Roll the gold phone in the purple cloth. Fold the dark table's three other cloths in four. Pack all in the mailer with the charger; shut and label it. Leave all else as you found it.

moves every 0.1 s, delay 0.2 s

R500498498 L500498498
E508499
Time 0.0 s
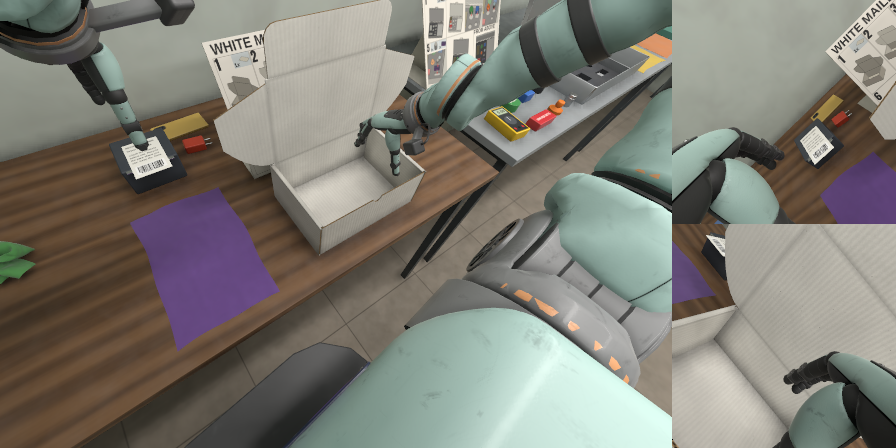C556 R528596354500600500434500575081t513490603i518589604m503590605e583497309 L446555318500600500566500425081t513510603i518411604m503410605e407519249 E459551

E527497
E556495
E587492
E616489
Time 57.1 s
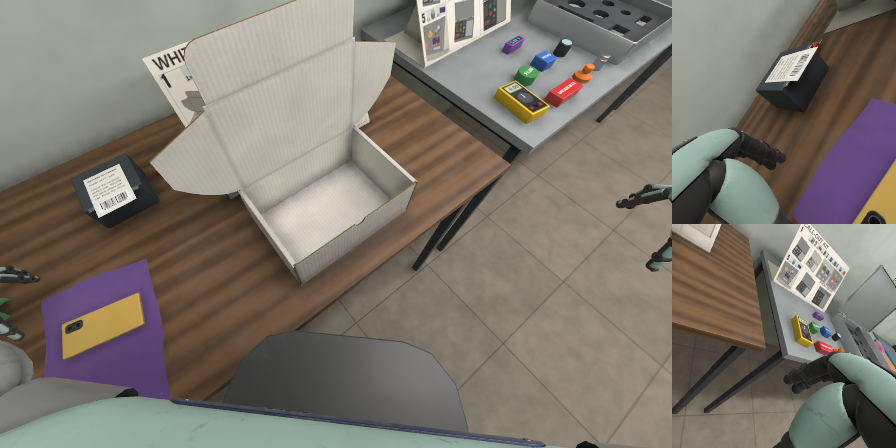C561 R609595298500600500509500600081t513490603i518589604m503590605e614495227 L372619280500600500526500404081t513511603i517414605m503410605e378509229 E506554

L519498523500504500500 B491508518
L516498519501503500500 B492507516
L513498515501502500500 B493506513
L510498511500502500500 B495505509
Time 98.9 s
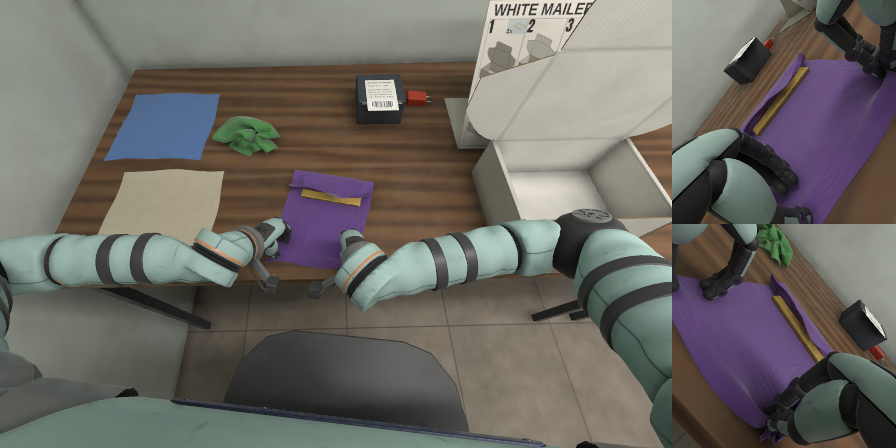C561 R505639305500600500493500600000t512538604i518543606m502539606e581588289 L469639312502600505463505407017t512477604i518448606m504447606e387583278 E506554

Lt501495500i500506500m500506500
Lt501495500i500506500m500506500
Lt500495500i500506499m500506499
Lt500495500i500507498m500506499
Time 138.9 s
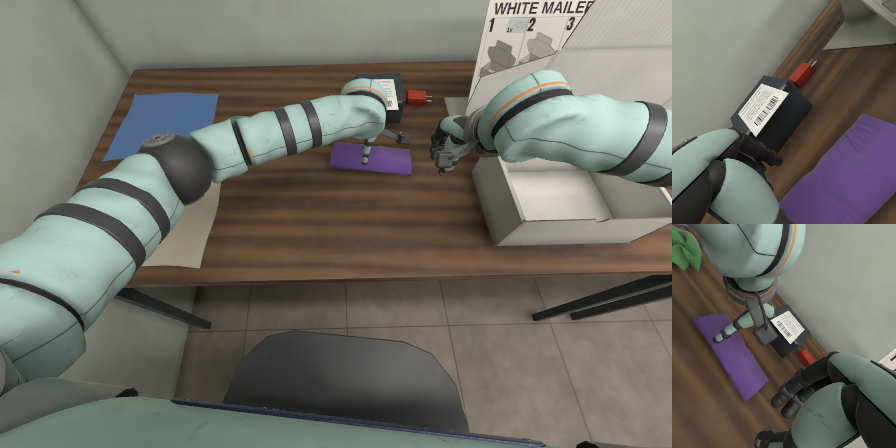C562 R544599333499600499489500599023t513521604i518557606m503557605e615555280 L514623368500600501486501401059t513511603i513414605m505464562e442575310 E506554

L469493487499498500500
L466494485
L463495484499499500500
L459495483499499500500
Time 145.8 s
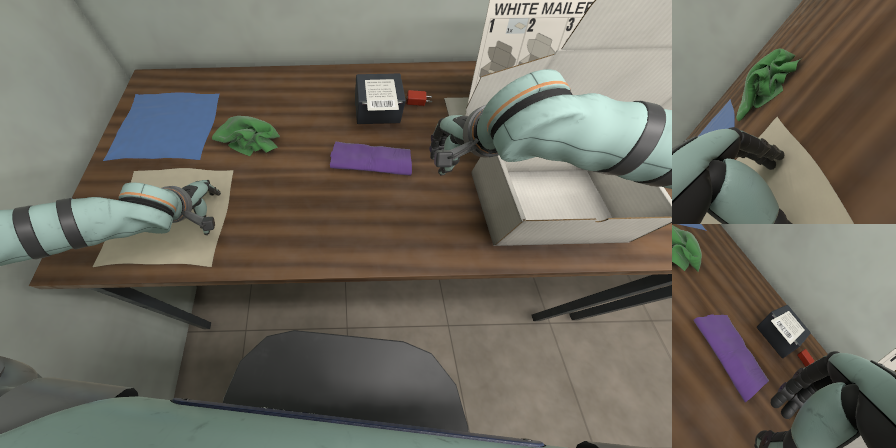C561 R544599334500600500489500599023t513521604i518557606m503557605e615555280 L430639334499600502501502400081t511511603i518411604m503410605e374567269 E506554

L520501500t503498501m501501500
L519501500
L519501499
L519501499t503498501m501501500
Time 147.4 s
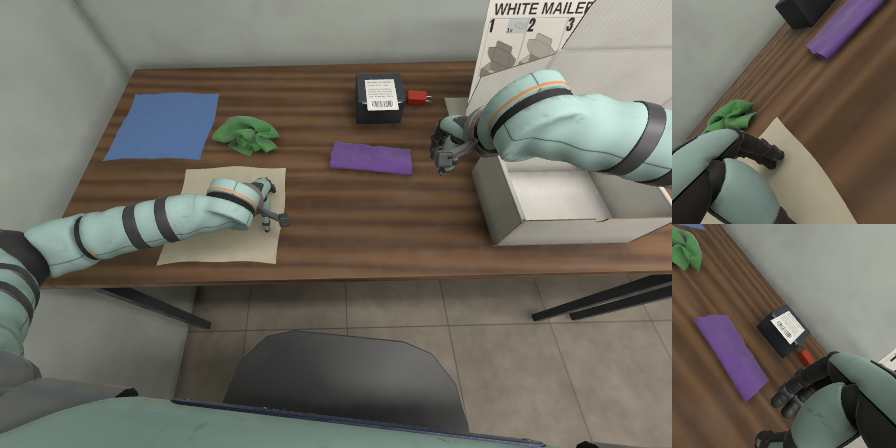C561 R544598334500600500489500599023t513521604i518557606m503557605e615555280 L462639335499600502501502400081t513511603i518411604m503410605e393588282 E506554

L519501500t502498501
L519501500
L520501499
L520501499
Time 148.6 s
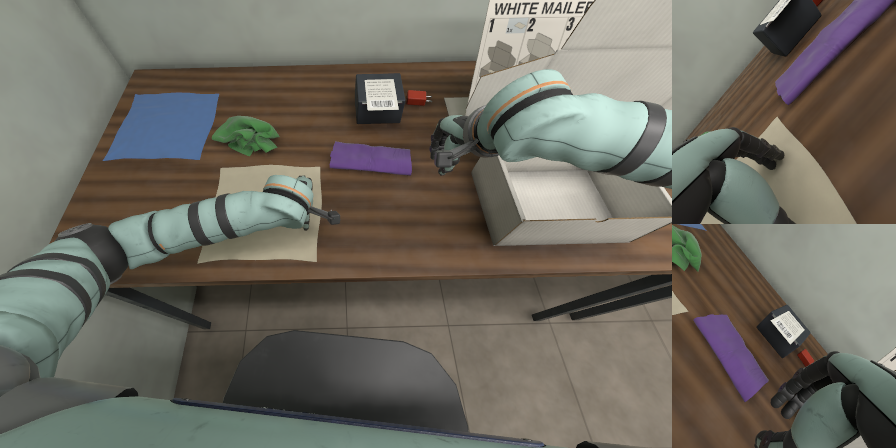C562 R544598334500600500489500599023t513521604i518557606m503557605e615555280 L482639336499600502501502400081t513511603i518411604m504411605e411596289 E506554

R497500498500499499500t500497500i500503499m500503500 L501499499t501496501i500503501m500504500
R493501497500497499500t500492500i500509499m500509500 L500497499t500491501i500508501m500509500
R488502495500494500500t500492500 L499492500t500489501i500511501m500512500
R482503492500491500500i500506500 L498486501t499486500i500512500m500512500
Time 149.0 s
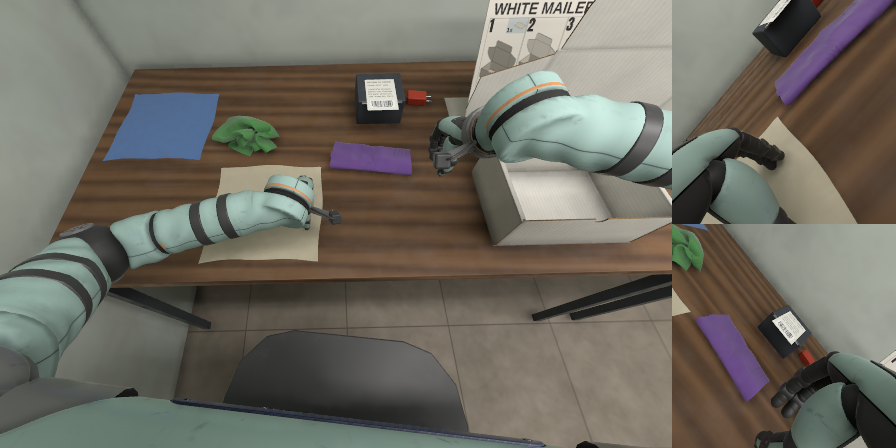C562 R543599333500600499487501599028t513519604i518559605m503559605e615555281 L482639336499600502501502400080t514507604i518414605m504414605e411596289 E506554

R476505489501489500500 L498483502t499488500i500511500m500512500
R473506489501487500500 L497483502t499488500i500511500m500512500
R473506490500486500500 L496486503500504500500t500492500i500505500m500503500
R474506491500487500500 L496491504500508500500t501478497i500514499m500507499
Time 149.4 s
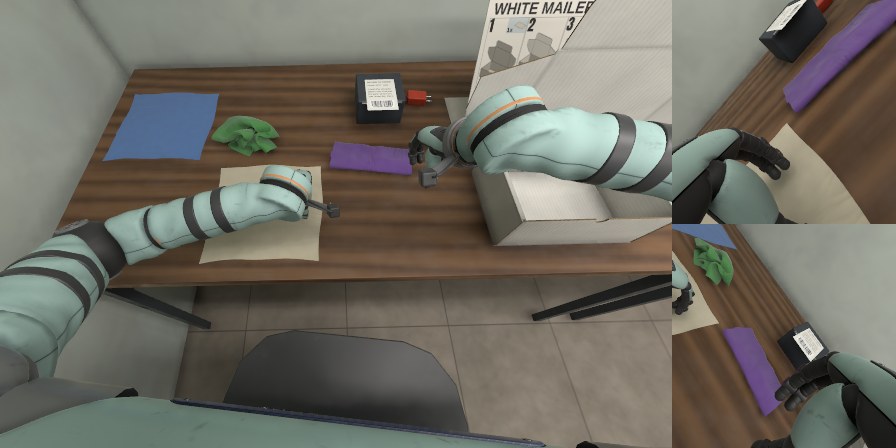C562 R533602329501600500471500596039t513513604i518565605m503565605e611559284 L481632337500600502501502400051t512492604i518429605m504429605e410595290 E506554

R474506491500488500500 L495494505500511500500t500498500i500503500m500503500
R475505491500489500500 L493494506500513500500t501491499i500507499m500505500e485482504
R475504491500489501500 L492495507500514500500t500508501i500497500m500501501
R476504491500489501500 L492496507500514500500
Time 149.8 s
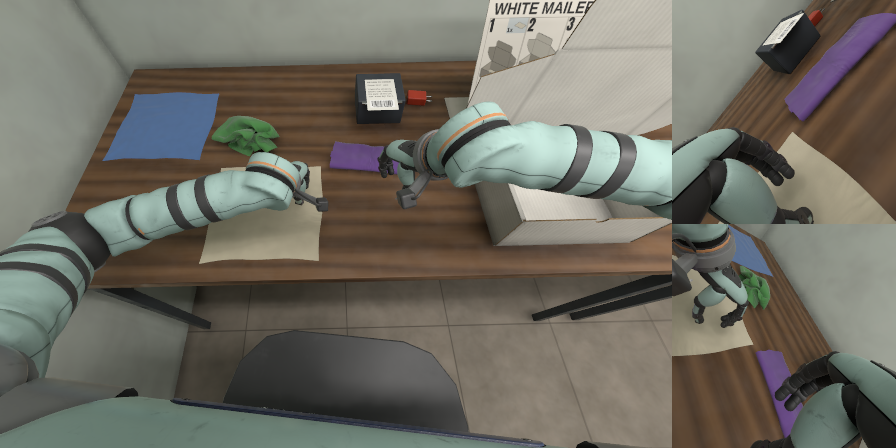C562 R522605326501600500453500588039t513513604i518565605m503565605e605563288 L479630340500600502485502401033t513482604i518437605m504434605e404589291 E506554

R477505491500489500500 L492495508500515500500
R478504491500489500500 L491495509500515500500
R478504492500490500500 L490496509499514500500t500501500
R478504492500490500500 L490496509500514500500
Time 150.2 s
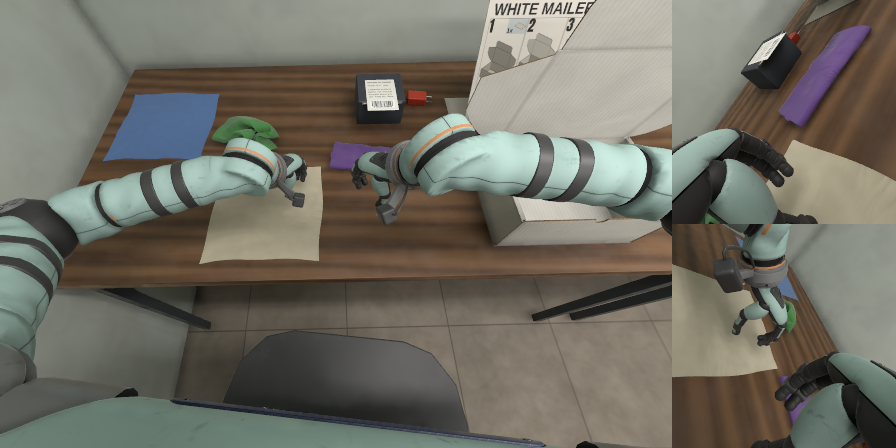C562 R511608322501600500439500579039t513513604i518565605m503565605e599566291 L475628344500600502463502407039t513487605i518435605m504435606e398582291 E506554

R478503492500489501500 L490496510500515500500
R479503492500489501500 L489497510500515500500
R479504492500489500500 L489497510500514500500
R479504493500489500500 L490496510500514500500
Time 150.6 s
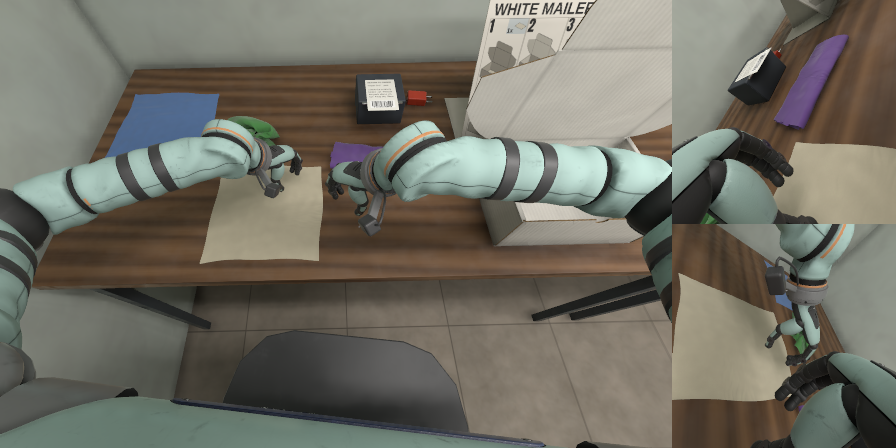C562 R501610319501600500427500568039t513513604i518565605m503565605e592569294 L471628348500600502443501418040t513487604i518435605m504435606e394576291 E506554

R480504493500489500500 L490497510500515500500
R480504493500489501500 L489497509500515500500
R480504493500489501500 L490497509500514500500
R480505493500489500500 L491497509500514500500
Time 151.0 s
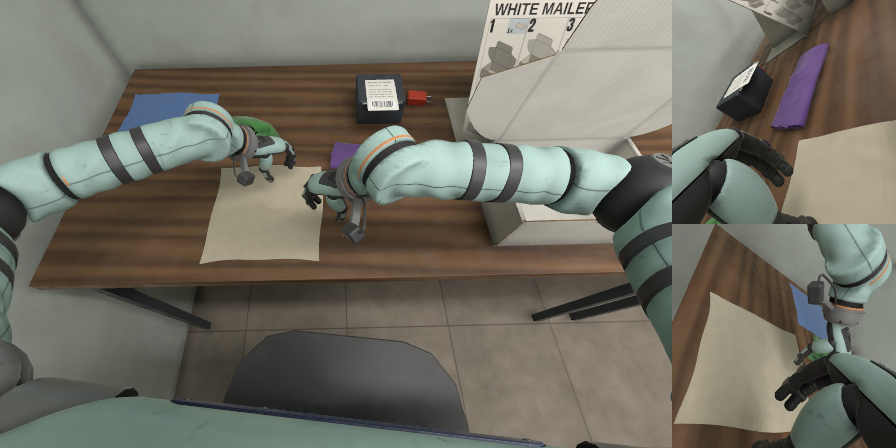C562 R491613316501600500415500553039t513513604i518565605m503565605e585571296 L465627354501600501425501434040t513487604i518435605m504435606e392571292 E506554

R480506493500490500500 L491497508500515501500
R480507494500490500500 L492497507500515501500
R480507495500489501500 L493498507500514500500
R479507494500489501500 L494497506500514500500
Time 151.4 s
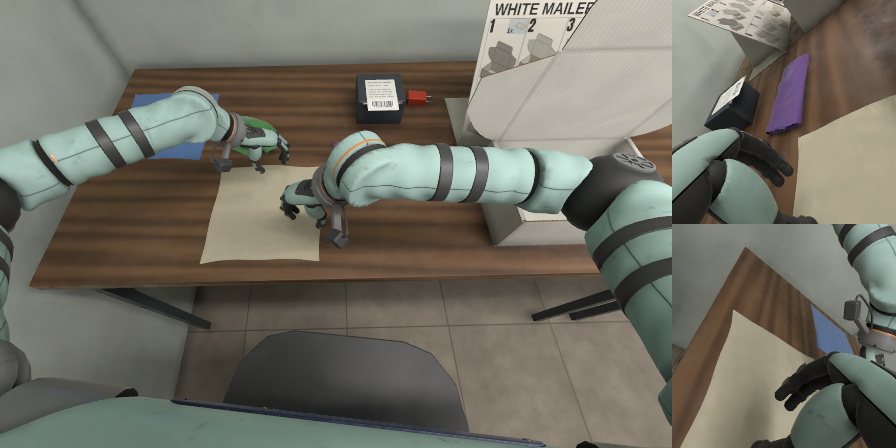C562 R483616314501600500408501540039t513513604i518565605m503565605e577572298 L462626357500600501413501450040t513487604i518435605m504435606e393569293 E506554

R480508494500489500500 L496497504500515500500
R480509495500489500500 L496498504500515500500
R479510495500489501500 L497498503500515501500
R479512496501490501500 L498499501500514501500
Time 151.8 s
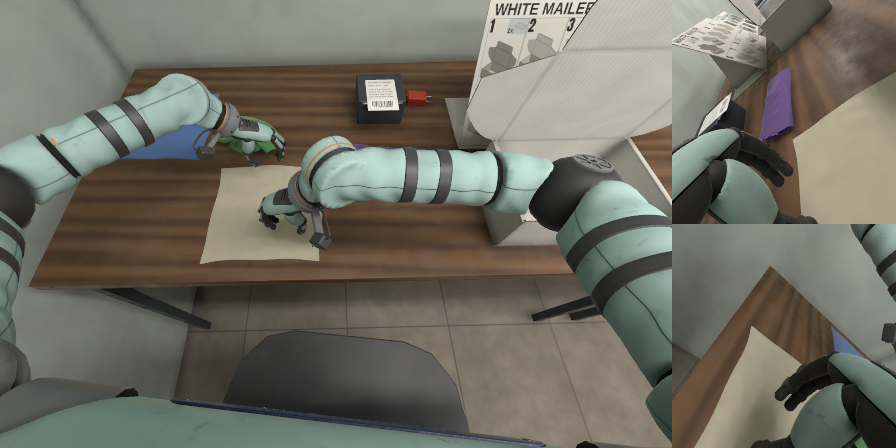C562 R473620312501600500403501524039t513513604i518565605m503565605e569574299 L459626360501600500404501471040t513487604i518435605m504435606e396570295 E506554

R480515496501490500500 L500504500500513500500
R480519496500490500500 L500509500500512500500
R482523497500491500500 L501516499500509501500
R485523497500493501500 L501521498501507501500
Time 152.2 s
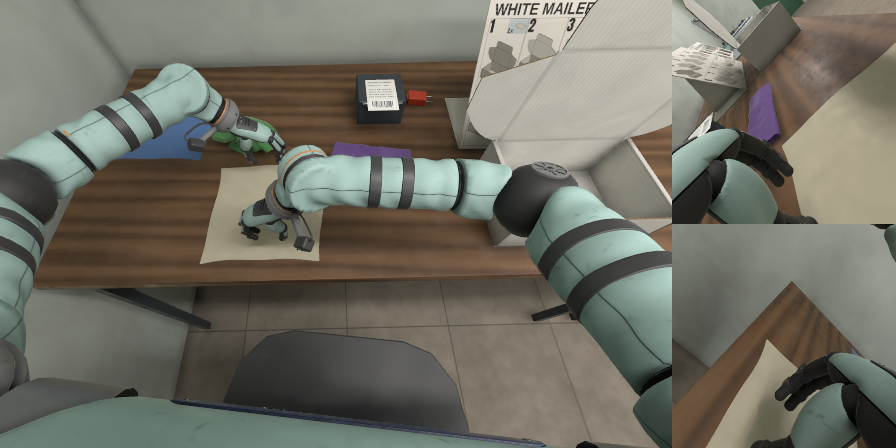C562 R464628311501600500400501508039t513513604i518565605m503565605e558578298 L458628361501600500400501491040t513487604i518435605m504435606e401573298 E506554

R491517498500495501500 L501517499501505500500
R496510498 L501509499500503500500
R498503498501499500500 L501503498
hold
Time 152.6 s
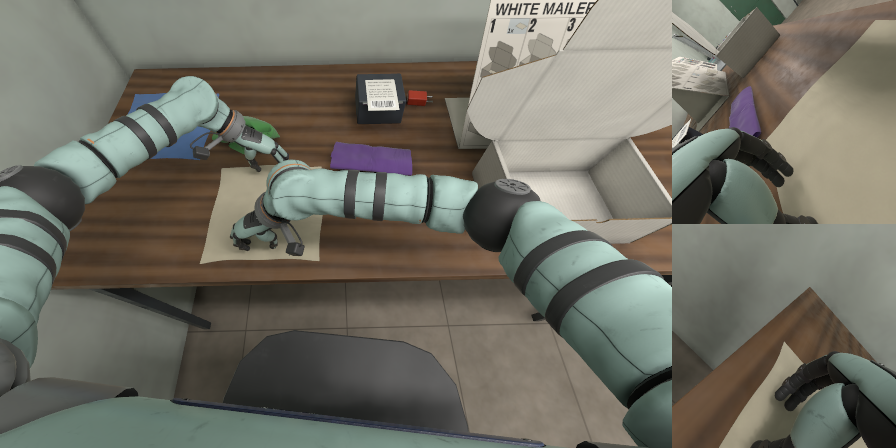C562 R459636310501600500400501500039t513513604i518565605m503565605e552582295 L459636360501600500400501499040t513487604i518435605m504435606e405577299 E506554

hold
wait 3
R502498499 L502497499
hold
hold
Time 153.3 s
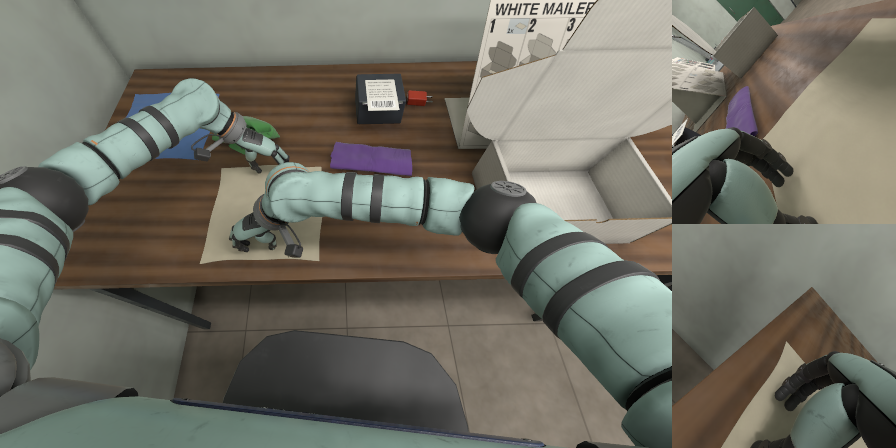C562 R459636310501600500400501499039t513513604i518565605m503565605e552582296 L458636360501600500400501499040t513487604i518435605m504435606e405577299 E506554

hold
R501501499500500501500 L500501499
R501505499500500502500 L500504499
R501507499500500502500 L501505499
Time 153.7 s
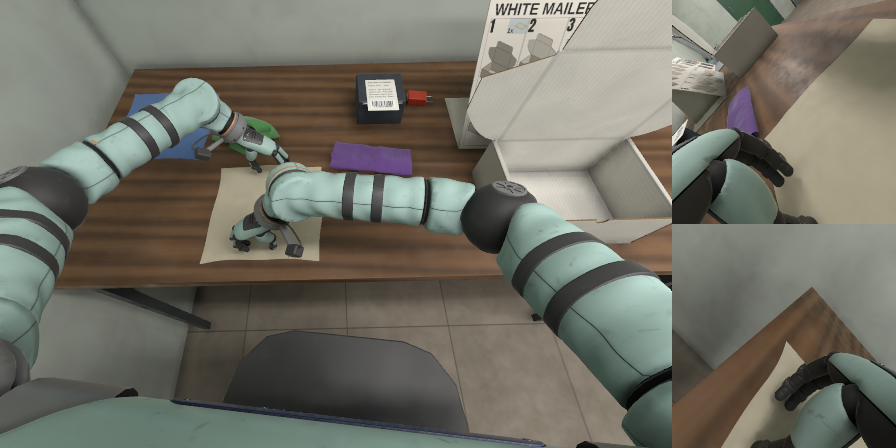C562 R459637310500600500400500499039t513513604i518565605m503565605e552582295 L459637361501600500400501499040t513487604i518435605m504435606e405577299 E506554

R500507499500500502500 L501506499
R500503499500500502500 L500504499
R501501499 L500501499
L500501499500501500500m500499500
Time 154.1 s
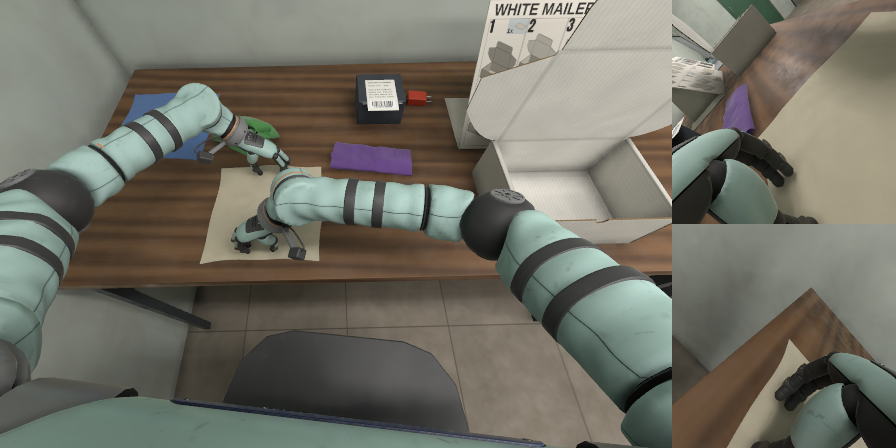C561 R458639311497600500400497499040t512513604i518565605m503565605e552585295 L458639361501600500400501499040t513487604i518435605m504435605e406579299 E506554

hold
R501502499
L500502499
Rt501501501
L500501499
hold
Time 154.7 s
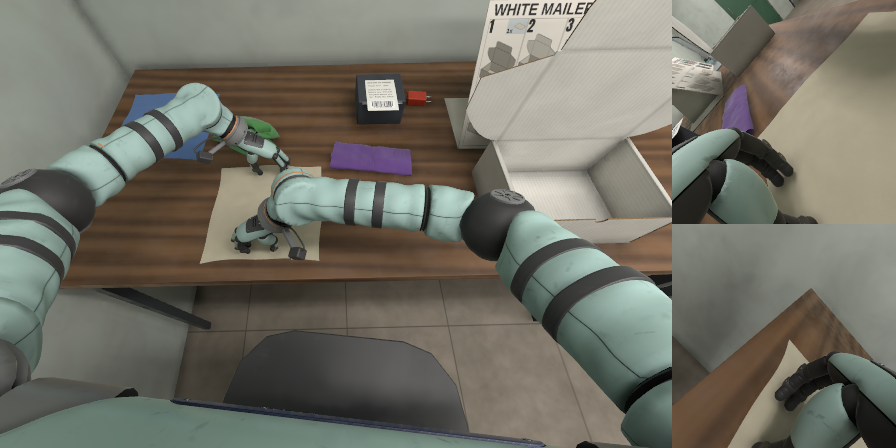C561 R458639311497600500400497499040t512513604i518565605m503565605e552585295 L458639361500600500400500500040t513487604i518435605m504434605e406579300 E506554

Lm499499500
R501502499t502501500
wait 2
Rt501505500i500495500m500496500 Lt500495500i500505500m500504500
Lm501505500
Rm500496500
Rt501505500i500496500m500496500 Li500505500m500505500
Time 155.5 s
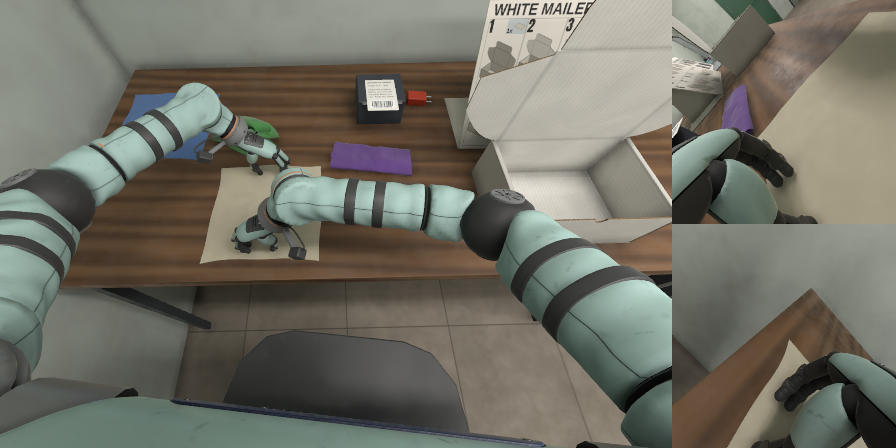C561 R458639311498600500400498499036t512514605i518562605m503563605e552585295 L458639361500600500400500500036t513486604i518438605m503437605e406578299 E506554

R500501499i500496500m500496500 Lt500496500m500504500
Rt501505500i500496500m500496500 Lt500496500i500504500m500504500
Rt500505500i500496500m500496500 Lt500495500i500505500m500505500
Rt500506500i500496501m500496501 L501502499t500495500
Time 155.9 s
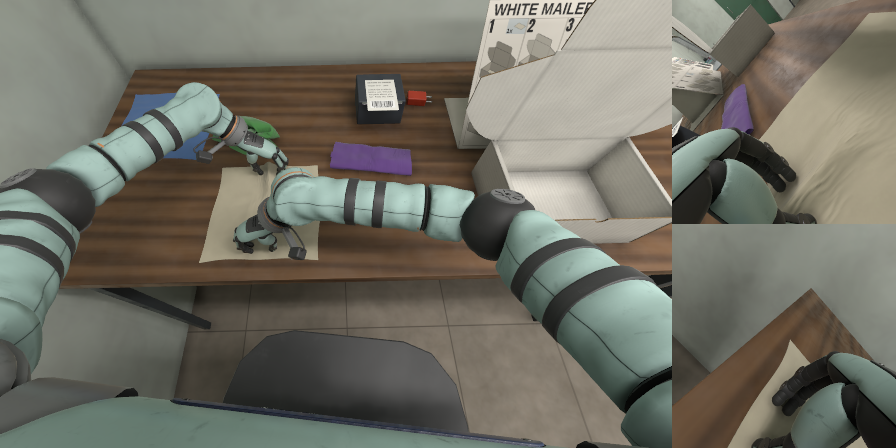C561 R458639310498600500400498499029t512516605i518557605m503558605e552585295 L458639361500600500400500500030t513484605i518442605m503442605e406578299 E506554

Ri500496500m500496500 Lt500495500i500505500m500504500
Rt500506500i500495500m500495500 L501501499t500494500i500505500m500505500
Rt501506500i500494500m500495500 Lt500494500i500505500
Rt501507500i500495500m500495500 Lt500493500i500505500m500505500
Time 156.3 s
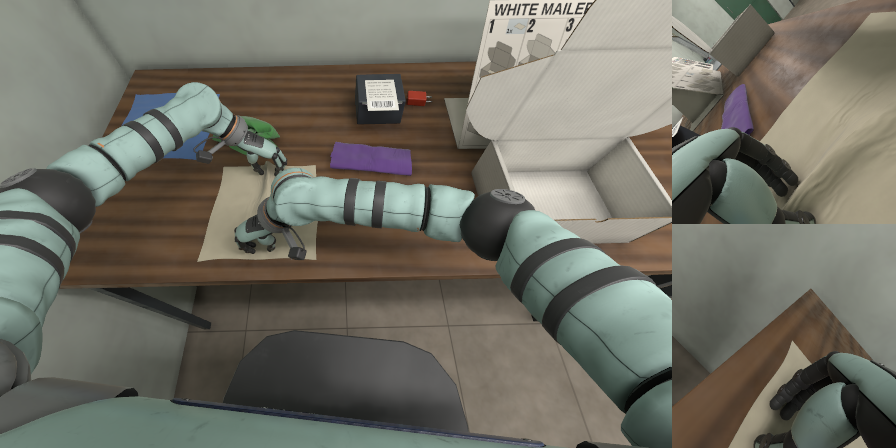C561 R458639310497600500400497499021t512520605i518553605m503554605e552585295 L458639361500600500400500500022t513482605i518447605m503447605e406578300 E506554

Rt501507500i500494500m500495500 Lt500493500i500505500m500505500
Rt500507500i500494500m500495500 Lt500493500i500505500m500505500
Rt500507500i500494500m500495500 Lt500493499i500506500m500505500
R501502499t500507499i500493499m500495500 Lt500492499i500506500m500505500
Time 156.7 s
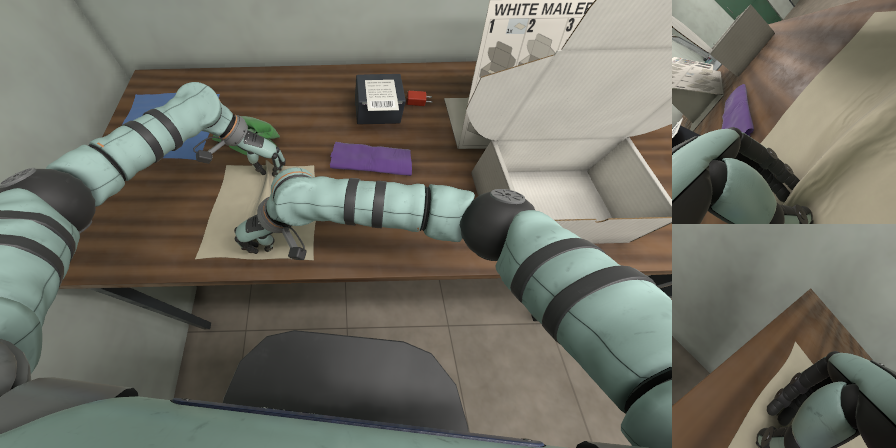C561 R458639310497600500400497499009t512526605i518546606m503548605e553585295 L458639361500600500400500500011t512477605i518453606m503453605e406578300 E506554

Rt500507499i500493498m500495500 Lt500493499i500506499m500505500
Rt501507500m500495500 Lt500494500i500506498m500505500
Rm500494500 Lt500495500m500505500
Rt501506500 Lt501493498i499506498m500502499
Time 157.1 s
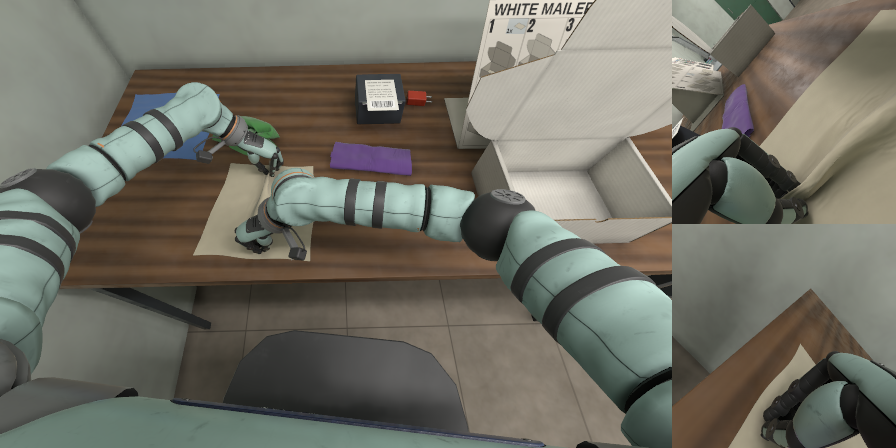C561 R458639310497600500400497499000t512532605i518540605m503542606e553585295 L458639361500600500400500500000t512471605i518459605m503458606e406578299 E506554

Rt501509499 Lt503478491i497514493m501508496
Rt502517494i499491496m501495497 Lt505466482i496522487m501512492
R501502500t504530486i497482491m501491494 Lt506463479i495524485m501513492
Rt506541477i495476485m502487491 Li495524485
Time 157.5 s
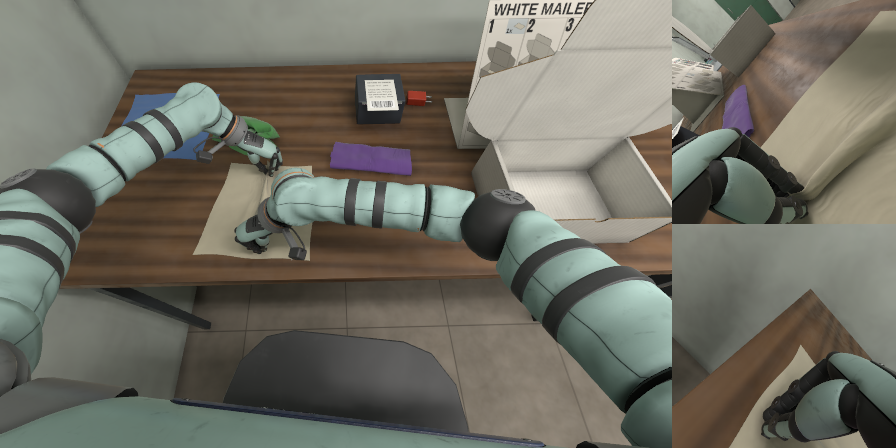C561 R458639310497600500400497499000t512534606i518540605m503539606e553585295 L458639361501600500400501500000t512470605i519460605m504460605e406578299 E506554

Rt506537479i494477486 Lt506464480
hold
hold
R501501499
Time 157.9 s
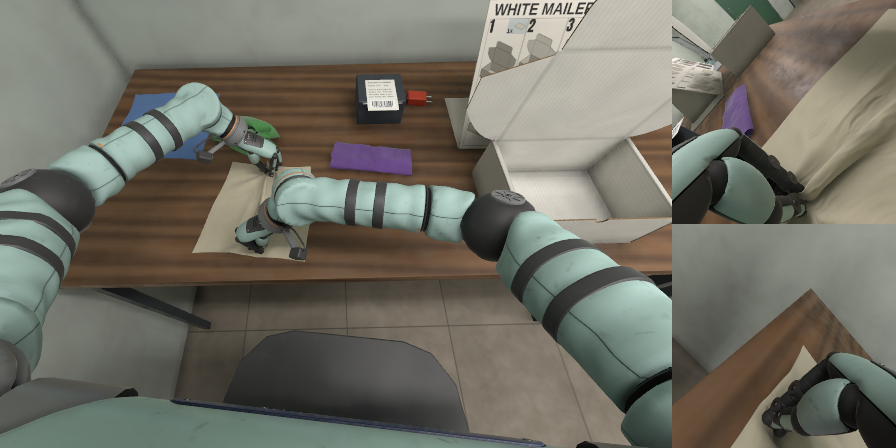C561 R458639310497600500400497499000t511541604i518537604m503537605e553585295 L458639361501600500400501500000t512470605i518460605m504460605e406578299 E506554

R501502499
Rm502489493
hold
hold
L501502499
hold
hold
R501503500 L501501499
hold
R501502499
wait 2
R501498500t506528484i496483490m501492495
R501497500t503507495i499499498m500506500
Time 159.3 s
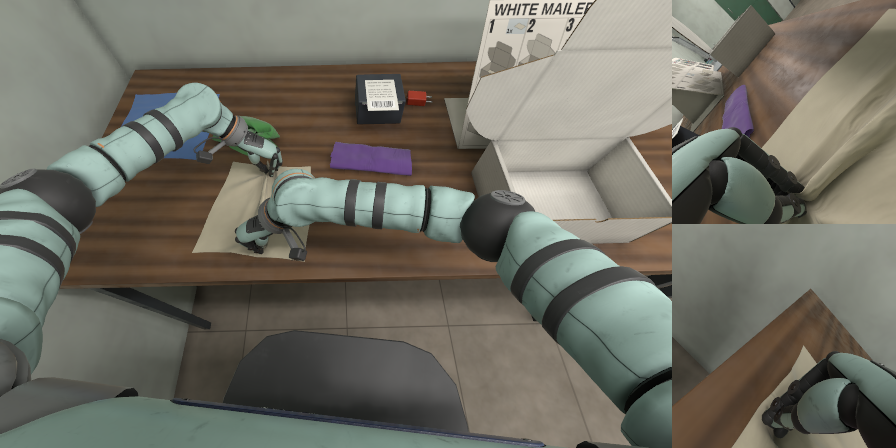C561 R458639310497600500400497499000t511541604i518537604m503537605e553585294 L458639361501600500400501500000t512470604i518460605m504460605e406578299 E506554

R501495499t501481501i500519502m500523502
R501492499t502475501i500525502m499528501
R500493499499502500500i500521501
R499496500499503499500t501480501i499516500m500512499
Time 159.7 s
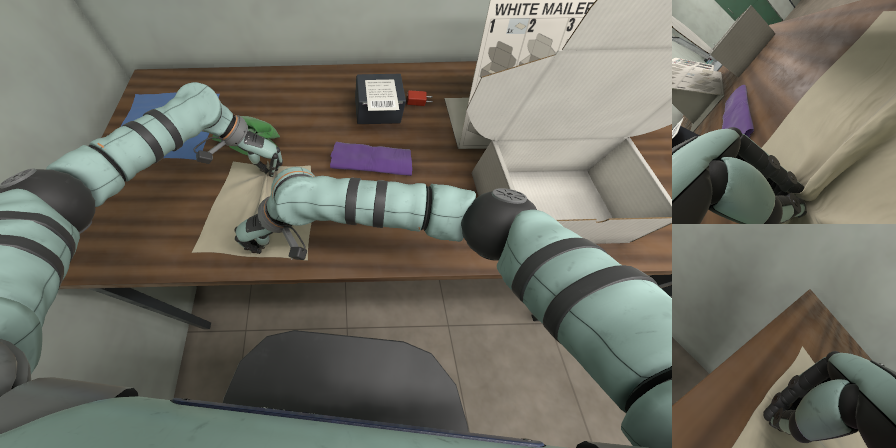C561 R459637310497600500400497499008t512532604i518550606m503555606e553584295 L458639361501600500400501500000t512470604i518460605m504460605e406578299 E506554

R498498501500503499500m501504499
R497498502500503499500
R495498502500504499500
R494498502500504499500
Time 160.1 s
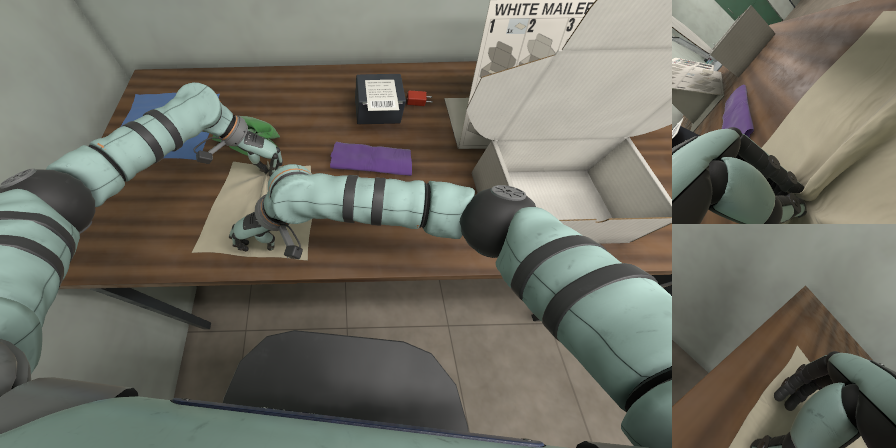C561 R458637311498600499400499504041t513513605i518566606m503567605e552583295 L458639361501600500400501500000t512470604i518460605m504460605e406578299 E506554

R493498503500503499500
R493499504500503499500
R494499503
R497498502500501499500
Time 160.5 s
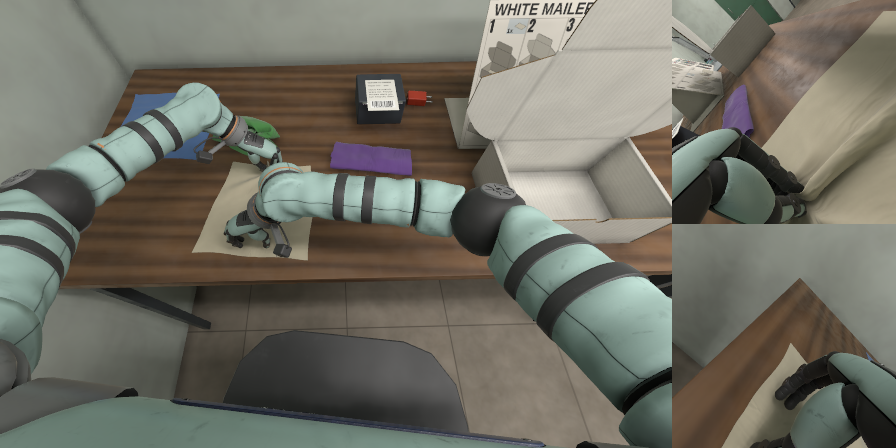C561 R454637313500600499400500510042t513512605i518566606m504567605e548582295 L458639361501600500400501500000t512470604i518460605m504460605e406578299 E506554

R499498500
hold
hold
R501500499
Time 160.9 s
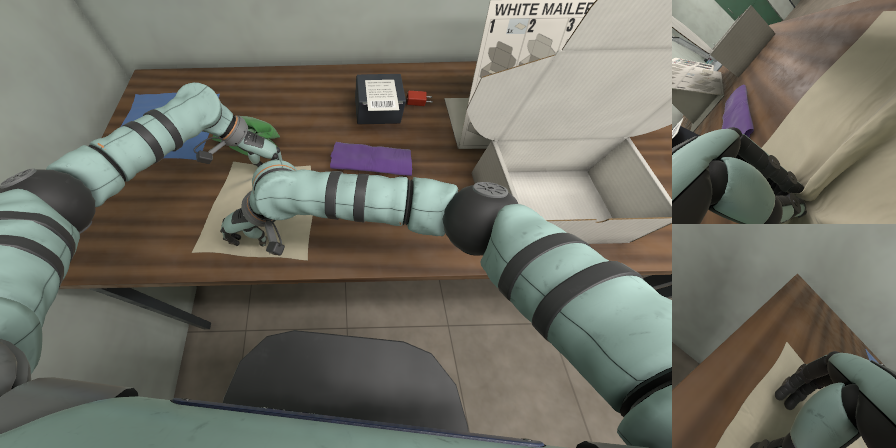C561 R453636313501600499401501510042t513512605i518566606m504567605e546582295 L458639361501600500400501500000t512470604i518460605m504460605e406578299 E506554

R501502499501501501500
R501504499
R501505499
R500505499501500500500
R500504499
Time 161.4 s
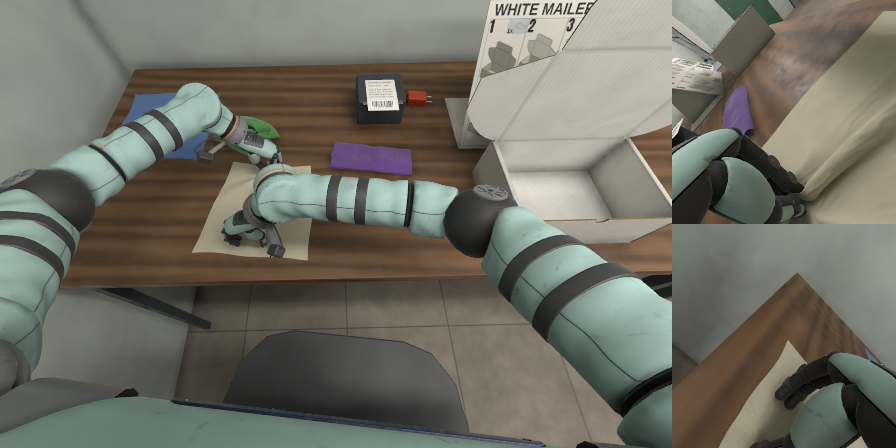C561 R453638313500600500401500511042t513512605i518566606m504567605e546583294 L458639361501600500400501500000t512470604i518460605m504460605e406578299 E506554

R501504500t500500499
hold
R502503500t500501499 L500501500
R502502500i501502500
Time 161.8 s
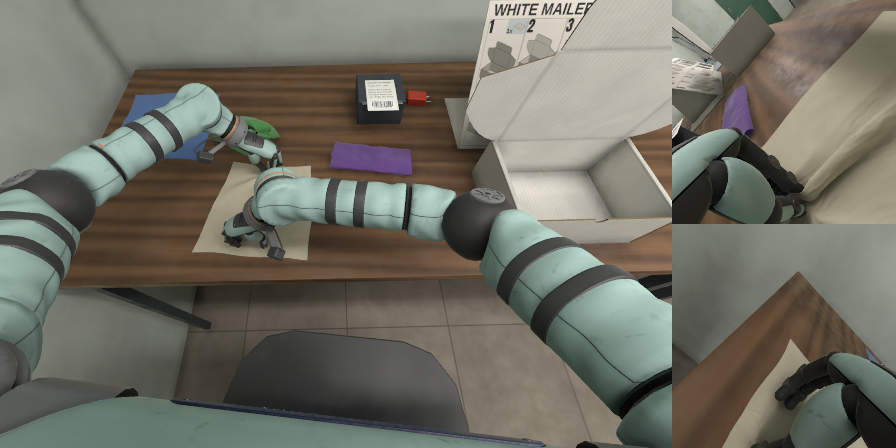C561 R453639313500600500401500511042t513511605i517565605m504566605e546583294 L458639361501600500400501500000t511470604i518460605m504460605e406579300 E506554

Rt500501500
Rm499500500
Ri500502500
R501502499m499500501
hold
Rt500500501
Rm500501501
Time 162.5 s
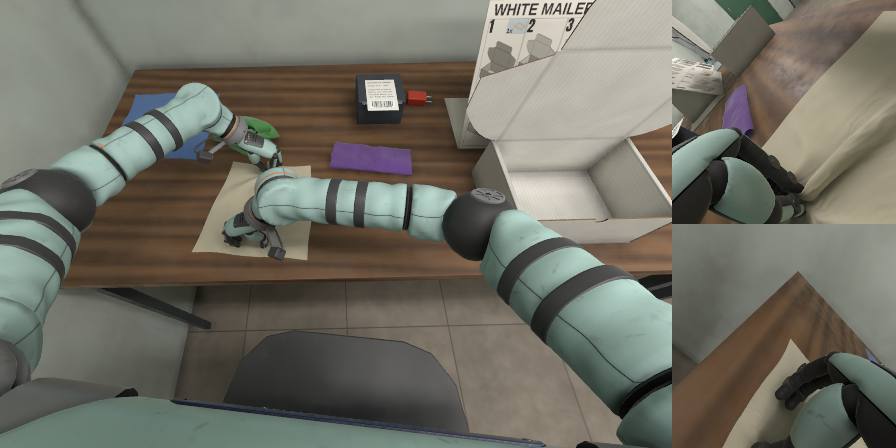C561 R453639313500600501401500511042t512512604i518567605m503566605e546584294 L458639361501600500400501500000t511469604i518460605m504460605e406579300 E506554

Ri500502501
Ri500500501
Rt500503500i500497500m500497500
Rt500505500i500495500m500495500
R502502500
Ri500495500m500495500
Rt500505500i500495500m500495500
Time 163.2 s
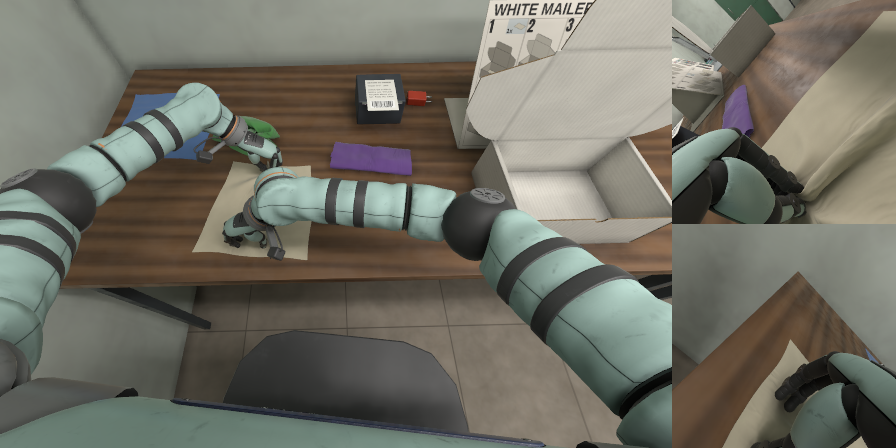C561 R453639313500600501401500511037t512514605i518565606m503563605e546583294 L458639361501600500400501500000t511469604i518460605m504460605e407579300 E506554

Rt500506500i500494500m500495500
Ri500494500m500495500
Rt500507500i500494500m500495500
R501502500t501507499i500494500m500495500
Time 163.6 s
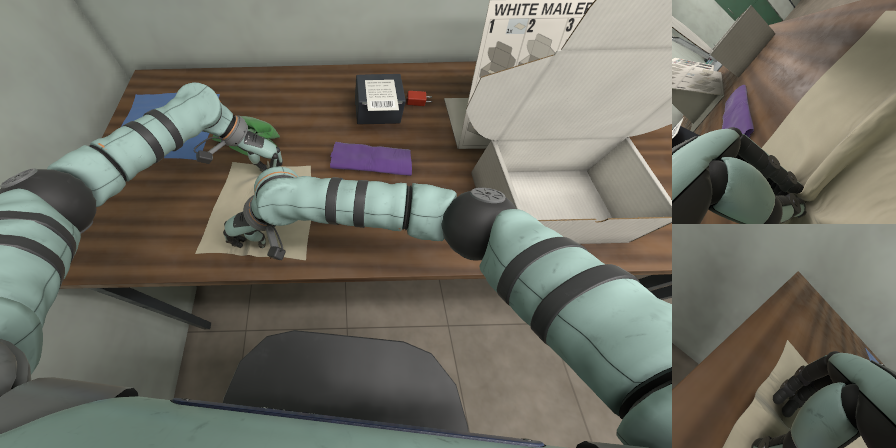C561 R453639313500600500401500511029t512517605i518560606m503557605e546583294 L458639361501600500400501500000t511469604i518460605m504460605e406579300 E506554

Rt501508499i500494500m500495500
Rt501507499i500494500m500495500
Rt500505500i500494500m500495500
Rt500504500i500494500m500494500
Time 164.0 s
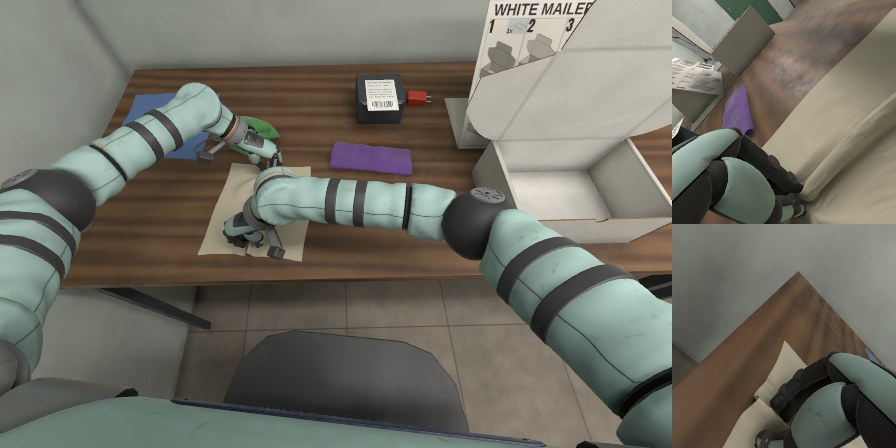C561 R453639313500600500401500511014t513525604i517553606m503551606e546583294 L458639361501600500400501500000t511469604i518460605m504460605e407579300 E506554

Rt500504500i500493500m500494500
Rt500505500i500493500m500494500
Rt500505500i500493500m500494500
Rt500505500i500493499m500494500
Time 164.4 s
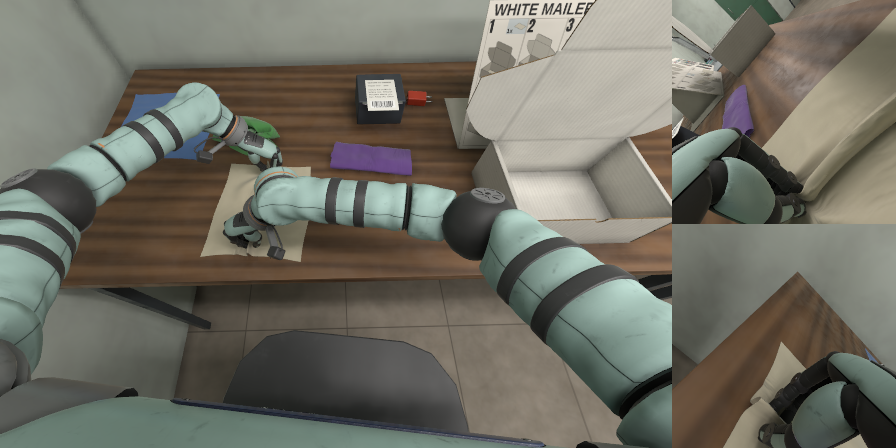C561 R453639313500600500401500511005t513529605i517547606m503545606e546583294 L458639361501600500400501500000t511469604i518460605m504460605e407579300 E506554

Rt500505500i500493498m500494500
Rm500499500
Rt501515494i499488495m501495497
Rt503529486i497480490m502490494
